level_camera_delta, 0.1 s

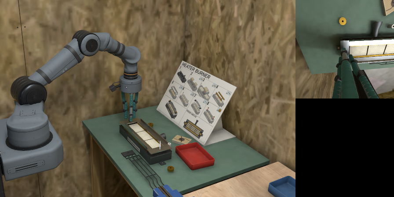R -59 744 1477, 0 100 0, 94 0 -35, 28. Base. Camera 826, 1 40 92, 100 -3 0

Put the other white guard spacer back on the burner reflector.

R502475498500500500500
